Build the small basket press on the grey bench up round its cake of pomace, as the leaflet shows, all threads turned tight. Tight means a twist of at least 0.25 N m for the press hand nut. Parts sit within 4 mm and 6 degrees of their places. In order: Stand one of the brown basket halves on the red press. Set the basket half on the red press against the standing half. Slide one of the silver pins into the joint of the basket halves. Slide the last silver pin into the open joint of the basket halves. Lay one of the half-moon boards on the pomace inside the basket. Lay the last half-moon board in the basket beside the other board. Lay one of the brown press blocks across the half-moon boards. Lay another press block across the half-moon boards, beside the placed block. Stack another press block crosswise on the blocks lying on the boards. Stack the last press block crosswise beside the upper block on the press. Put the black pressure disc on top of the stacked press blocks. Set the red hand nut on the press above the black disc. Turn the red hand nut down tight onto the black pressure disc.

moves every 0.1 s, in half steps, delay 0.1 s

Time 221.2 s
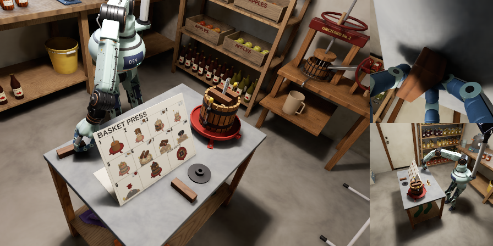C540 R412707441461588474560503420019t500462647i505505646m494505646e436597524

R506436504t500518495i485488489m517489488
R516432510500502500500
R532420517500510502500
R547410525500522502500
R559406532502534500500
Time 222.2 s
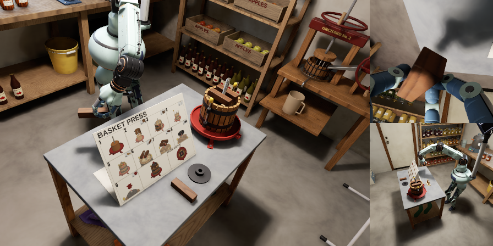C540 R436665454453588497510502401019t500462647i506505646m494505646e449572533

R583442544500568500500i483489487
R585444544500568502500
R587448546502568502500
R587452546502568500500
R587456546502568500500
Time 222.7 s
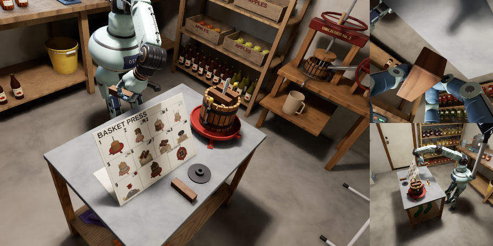C540 R459649467461588526449502414019t500462647i505505646m494505646e458579532

R589460546502568500500
R593464548500568500500
R593470548500566500500
R597474547502568500500
R599480545502568500500
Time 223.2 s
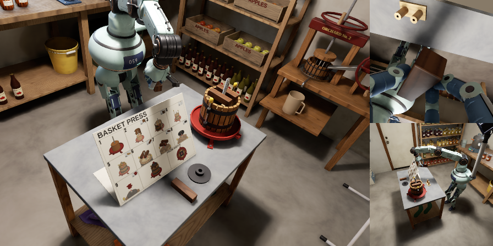C540 R485639480484589543408503460019t500462647i505505646m494505646e463583533

R599486545500568500500
R601492545500568500500
R601498543500570498500
R601504541500568498500
R605508543500566500500
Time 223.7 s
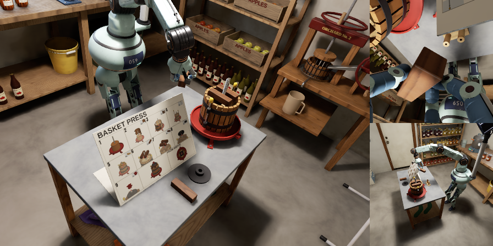C540 R513637492513588545403503522019t500462647i505505646m494505646e467571540

R609514543500562500500
R605516541500550498500
R601516539500540498500
R587518532500526500500
R573518526498514500500
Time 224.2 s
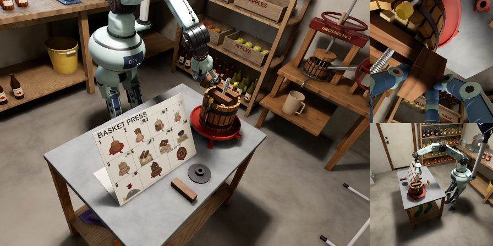C540 R541640502532588535423503564019t500462647i505505646m494505646e474562550

R553520519498508498500
R534522513500504498500
R518514508
hold
hold
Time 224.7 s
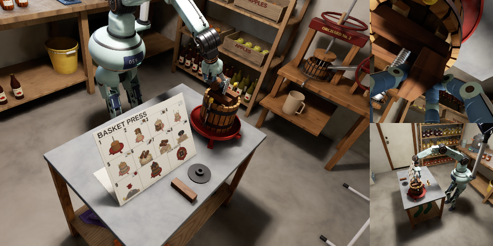C540 R552645506534588533426503568019t500462647i505505646m494505646e480565552

hold
R500506496500502496500
R500514496502502492500
R500518496
R502516496500500496500
R502514498
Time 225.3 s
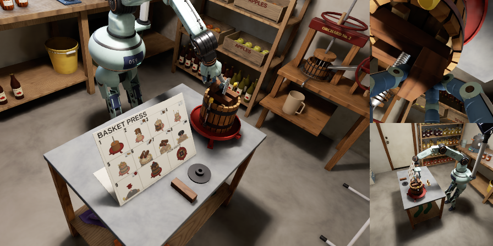C540 R552647505537587533427505568019t500462647i505505646m494505646e480566551

R500512500
hold
R500502500
hold
hold
Rt500488500i505501500m495501500
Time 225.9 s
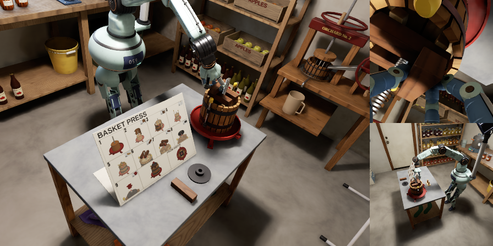C540 R552650505538587533427506568019t500462647i505505646m494505646e480567550

Rt500487500
Rt500486501
Rt500489500i504502500m496503500
Rt500498500i504503500m495503500
Rt500503499i505503500m495503500
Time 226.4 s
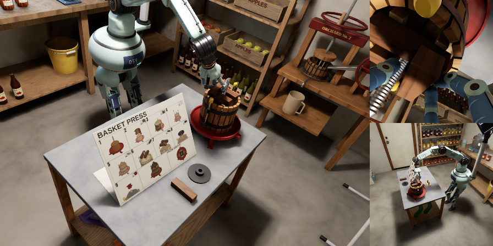C540 R552650505538587533427506568036t500446647i510506645m489506645e480567550

Rt500505500i506503501m494504501
Rt500504500i506503501m495503501
hold
hold
R500486502
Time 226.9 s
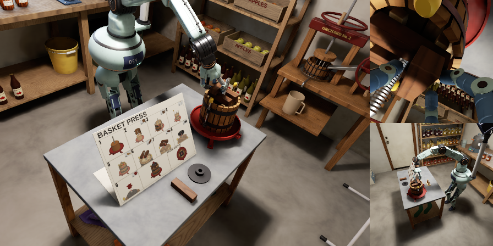C540 R552650505538587533427506568044t500451647i518510646m482510646e480567550

R498468502
R498450502
R500436498
R500424492
R498424484
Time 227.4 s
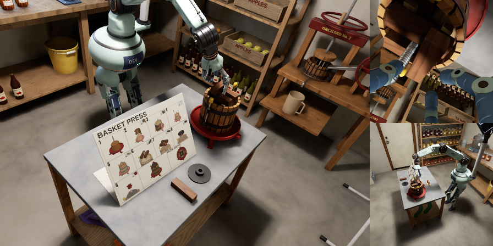C540 R552637505538587532427507568044t500451647i518510646m482511646e479563552

R495440476
R495464472
R495482468
R495494468
R495504470
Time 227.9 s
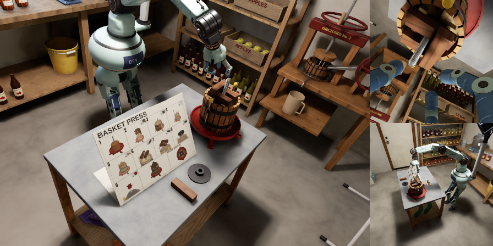C540 R551625498538587532427506568044t500451647i518510646m482511646e478565549

R493514472
R491530480
R490542488
R492538500
R494532512
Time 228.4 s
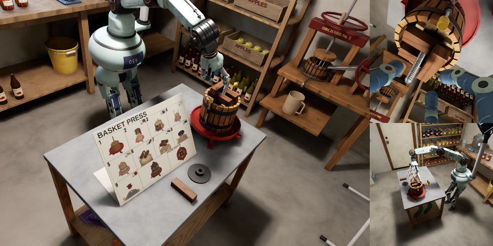C540 R549633493538587533427506568044t500451647i518510646m482511646e478573545

R495524520
R497516526
R497512538
R497508548
R495504552
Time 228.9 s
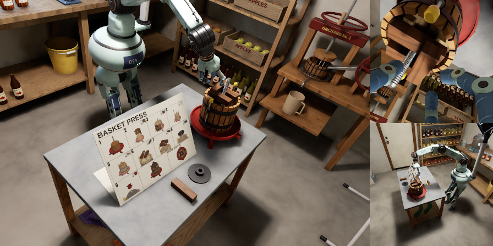C540 R548638500538586533427506568044t500451647i518510646m482511646e477565549

R491500552
R487496544
R485492534
R490494518
hold
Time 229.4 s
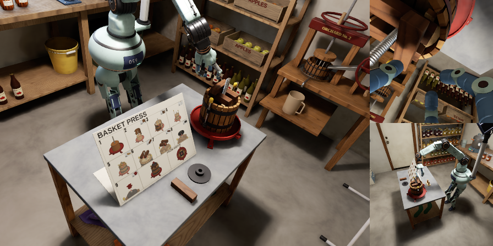C540 R545637512538587532427507568044t500451647i518510646m482511646e474553557

hold
hold
R500500500
B501499500
B502496500
B504492500
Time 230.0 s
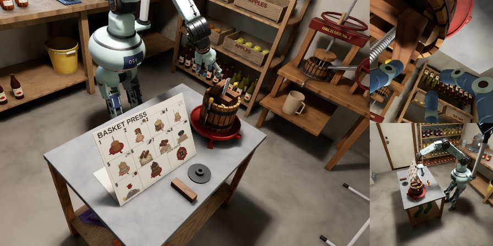C540 R545637512538587532427506568044t500451647i518510646m482511646e474552557

B506488501
B509485501
B511481500
B513477500
B514474501
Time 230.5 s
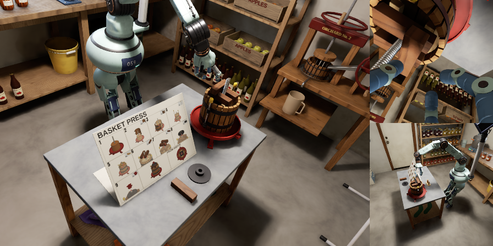C540 R543637505538587532427506568044t500451647i518510646m482511646e472552549

B516472501
B517470501
B518468501
B519466501
B520464501
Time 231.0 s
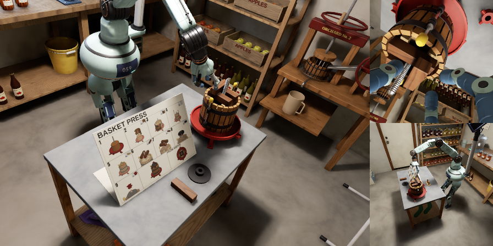C540 R540637487538587533427506568044t500451647i518510646m482511646e468552532

B521462501
B521462501
B521463501
R500500502 B521463501
B520464501
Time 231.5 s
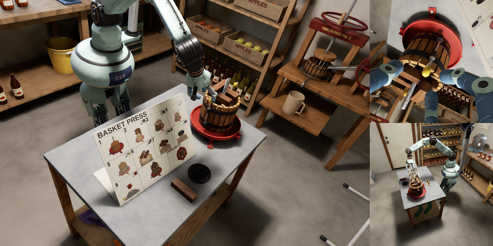C540 R535637464538587533427506568044t500451647i518510646m482511646e463552509

B520464501
B519466501
B518468501
B516471500
B515473500
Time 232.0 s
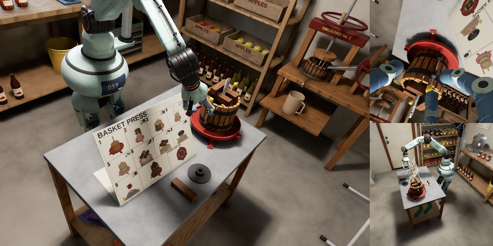C540 R530637443538587533426506567044t500451647i518510646m482511646e459552488

B514476501
B512479501
B510483500
B507487500
B505490500
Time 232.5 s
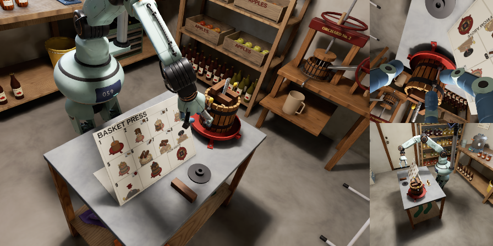C540 R528637429538587533426506567044t500451647i518510646m482511646e456552473

B503494500
hold
hold
hold
hold
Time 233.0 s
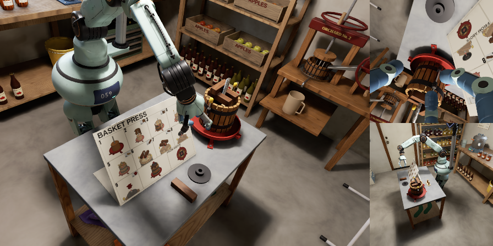C540 R527637426538587533426506567044t500451647i518510646m482511646e455552470

hold
R497520474496492502500
R495540450492482506500
R494554442486466510500
R495558446478450513500
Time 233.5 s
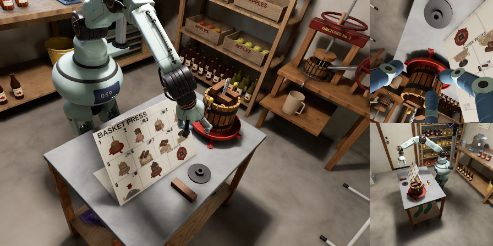C540 R526642421533588533422506562044t500451647i518510646m482511646e457558466

R497560456472442513500
R497560462470442511500
R497562466470442507500
R499564468470440503500
R499566470468440501500
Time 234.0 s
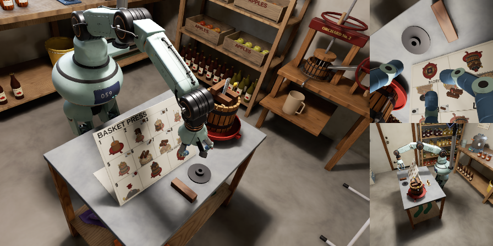C540 R524658408509597520401506513044t500451647i518510646m482511646e466577461

R501566474468442497500
R499568476470442493500
R499568478470442489500
R500564484474446487500
R500560488478450487500
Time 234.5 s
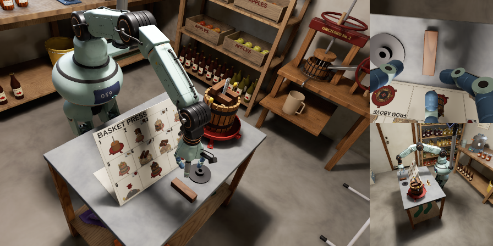C540 R524677400508600495410505456044t500451647i518510646m482511646e468578462

R500560488482456486500
R500562490486466486500
R498558492490478490500
R498548496494488496500
R500528498498494498500
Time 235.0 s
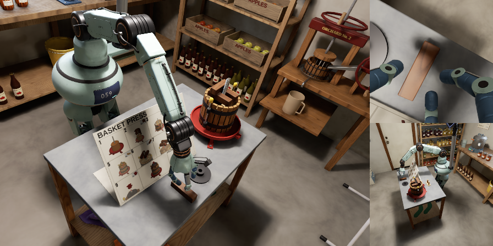C540 R524694396522596485433504426044t500451647i518510646m482511646e467582460

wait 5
R500500502
hold
hold
hold
R488512512
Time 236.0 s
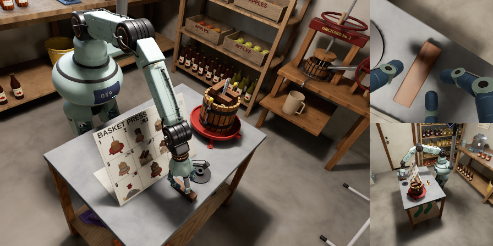C540 R524697396523596485435504424044t500451647i518510646m482511646e467584459

R479526523
R477532523
R478534519
R486534512
R496532504
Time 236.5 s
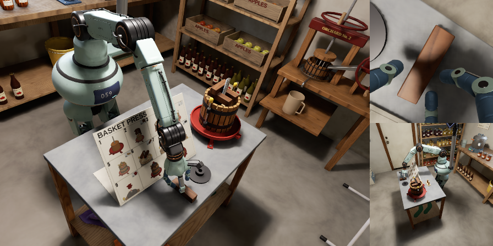C540 R520704401524596485435504424044t500451647i518510646m482511646e467583459

R500520500
hold
R500498500
hold
Rt500505500i496498500m504498500
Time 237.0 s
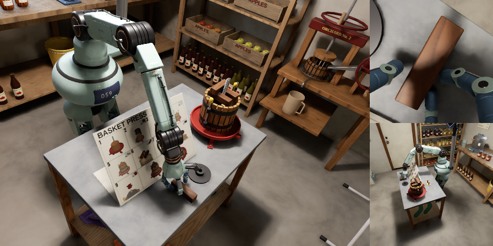C540 R519708401523596485435504424044t500451647i518510646m482511646e468586458

hold
Rt500505500i496498500m504498500
Rt500505500i496498500m504498500
Rt500505500i496498500m504498500
Rt500505500i496498500m504497500
